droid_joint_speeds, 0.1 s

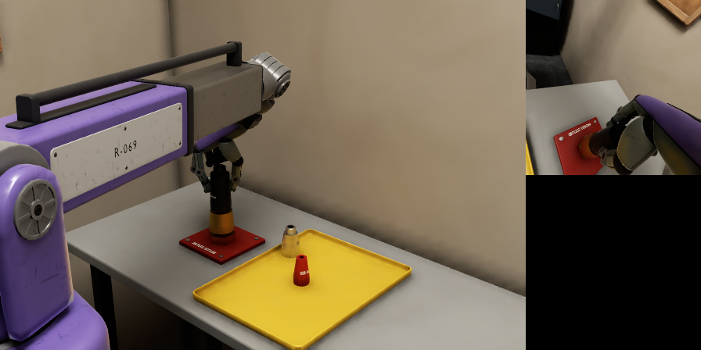R joints -28 85 220 31 -91 -101, 599 390 927, 5 -7 -100, -61 79 -9, 31, tips 15 22 122, 23 67 123, 6 69 123, -8 29 70, -17 31 59. Torso joints 700. Base. Camera -110 -681 1483, 56 73 -39, 79 -61 -1

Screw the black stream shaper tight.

[-0.06, -0.01, -0.198, -0.23, 1.15, 1.85, 0.83, 0.000, 0.000, 0.000, 0.000, 0.000, 0.000, 0.000, 0.000, 0.000, 0.000, -0.003, -0.012, 0.000, 0.000, 0.000, 0.000, 0.000, 0.000, 0.00]
